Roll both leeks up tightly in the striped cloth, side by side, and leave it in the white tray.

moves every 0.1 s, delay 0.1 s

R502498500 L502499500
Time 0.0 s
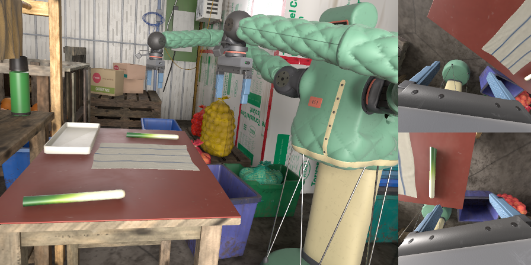C514 R447542637500600500443500582110e542471721 L527532488500600500443500582110e615496400

B502499498
B506498493
B512495486
B519492480
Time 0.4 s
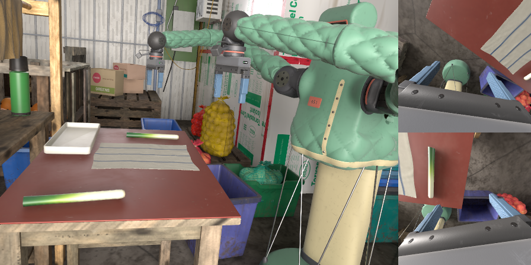C514 R447542639500600500445500583110e542471722 L524532490500600500445500583110e613496400

B525490474
B530488468
B533487464
B535485461
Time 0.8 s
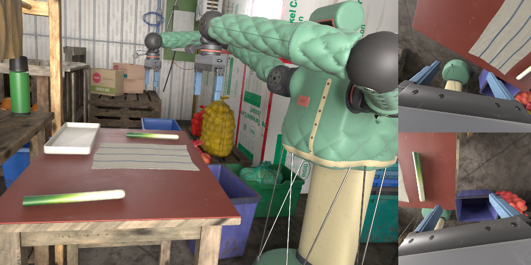C514 R440543654501600500452501587110e542472728 L505533499501600500451500587110e589496403

B538484458
B538484458
B536485460
B535485462
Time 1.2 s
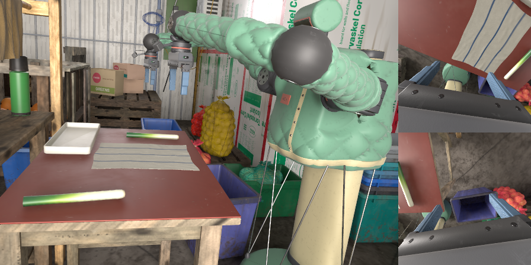C514 R435543677500600499462501593110e545472738 L481533515500600500462500593110e553496409

B532486465
B529488468
B524490474
B518493480
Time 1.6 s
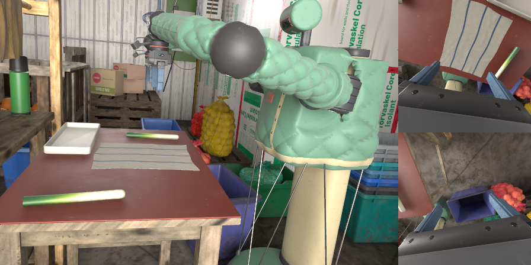C514 R432542696500600499472501596110e548471746 L462533531500600500472500596110e522496418

B511496488
hold
hold
hold
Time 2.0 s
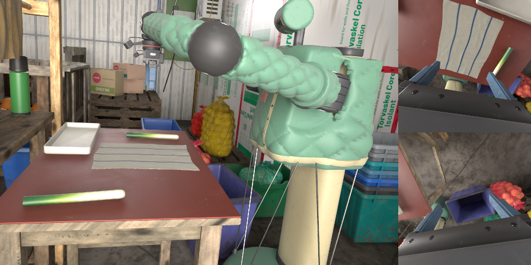C514 R432542702500600499474501597110e550471749 L457533535500600500474500597110e511496422

L500499500
hold
hold
hold
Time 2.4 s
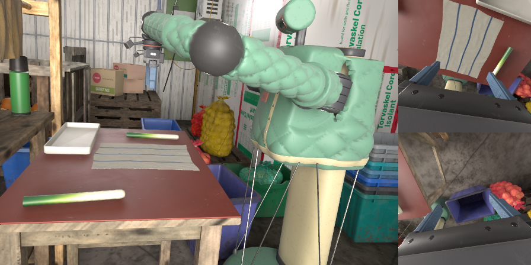C514 R432543702500600499474501597110e549471749 L457533535500600500474500597110e510496423

hold
hold
hold
hold
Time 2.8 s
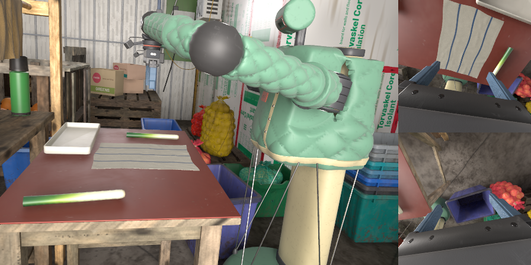C514 R432542702500600499474501597110e549471749 L457532535500600500474500597110e511496422

L499502494
L498505487500500500493
L495509474500499500500
L492513464500499500489
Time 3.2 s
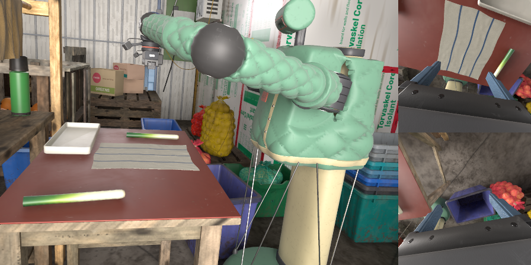C514 R432543702500600499474501597110e549471749 L456534532500600500474500597103e512497421

L489518456500499500500
L488520453500499500494
L488520451500498500500e520515478
L487520452500498501493e521514478
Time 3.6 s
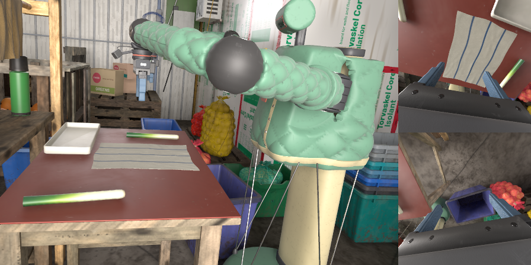C514 R432542701500600499474501597110e549471749 L451542513501600500473500596090e520504411

L487520451e520513481
L488520452500499500494
L488521451500498500500
L487520451500498500493
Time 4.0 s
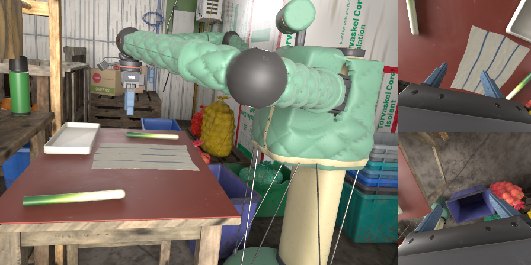C514 R432542702500600499474501597110e549472749 L446551493501600500470500596077e531509402

L487520451
L487520451500499501494
L488520452499498501500e514510490
L487521450499498500493e513508491
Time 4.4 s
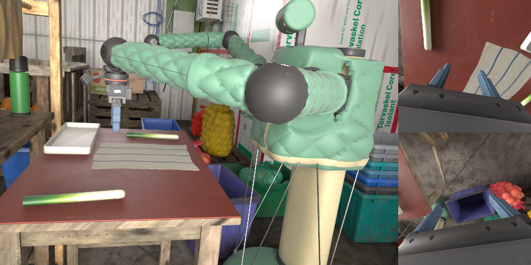C514 R432542702500600499474501597110e549472749 L441560473500600500468500595064e539515395

L487520452500499500500
L488520452500499500494
L488521452500498501500
L487520451500498501495
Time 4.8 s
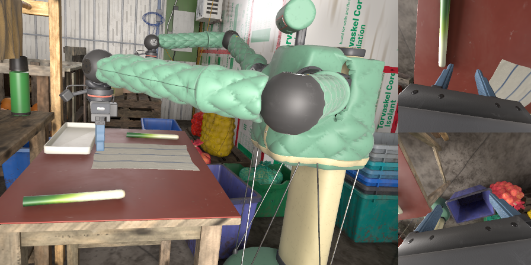C514 R432542702500600499474501597110e549472750 L436570452501600500466500594051e546518391

L488519454
L490516459499499500500
L493511471
L496507481
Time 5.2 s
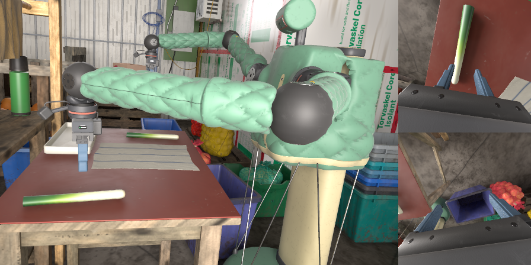C514 R432542702500600499474501597110e549472750 L431577434501600500464500593046e550522389

L499503491
L500500496500499501497
hold
L501498500500500500500
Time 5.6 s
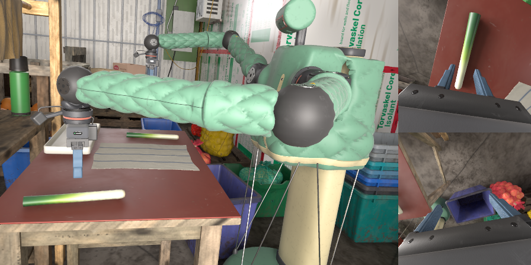C514 R432542702500600499474501597110e549472750 L430579431500600500464500593043e550523389

hold
L501499500
hold
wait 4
L502498499
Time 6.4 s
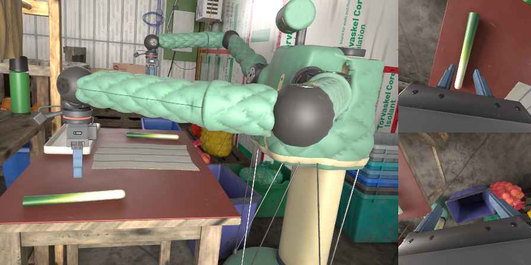C514 R432542702500600499474501597110e549472750 L430579431500600500464500593043e550523389

hold
L502498499
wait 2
L501504499
L501511499e495504503
L501520499e495506503
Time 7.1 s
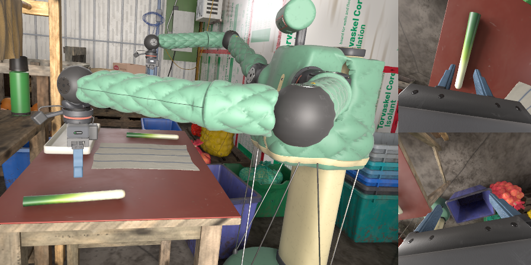C514 R432542702500600499474501597110e549472750 L430579431500600500464500593043e550523389

L501527499
L501529499
L501526499
L502521499
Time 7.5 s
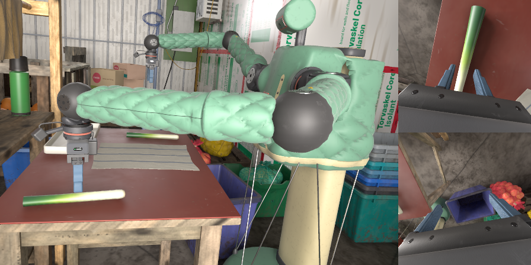C514 R432542702500600499474501597110e549472750 L430590431500600500464500593043e550526389

L502514500
L501507500
hold
hold
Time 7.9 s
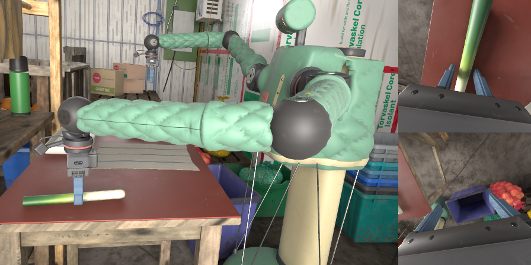C514 R432542702500600499474501597110e549472750 L431597431500600500464500593043e550529389

L502498499500500500493
hold
L501499499
L501499500500500500493
L501499500
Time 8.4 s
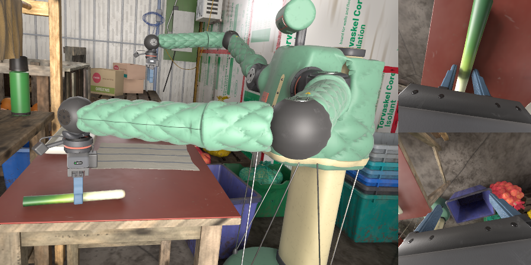C514 R432542702500600499474501597110e549472750 L431597431500600500464500593036e550529389

L501499499500500501493
L501499499
hold
L501498500500500500500
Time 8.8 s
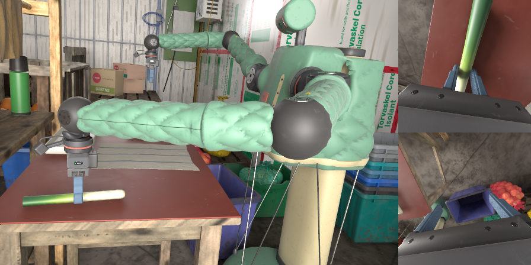C514 R432542702500600499474501597110e549472750 L431597431500600500464500593028e550529389

L501492500500500500493
L501485501500500500504
L503476509
L505472520500501500500
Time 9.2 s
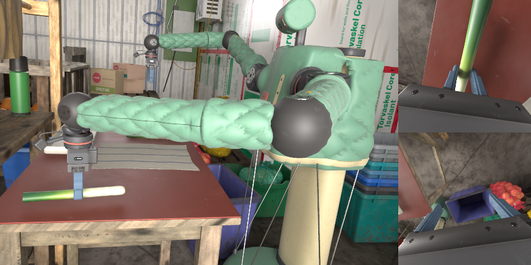C514 R432542702500600499474501597110e549472750 L431593431500600500464500593028e550528389

L508479534500502500500
L510490547501502500500e484497509
L512498553501502500500
L512499555500502500500
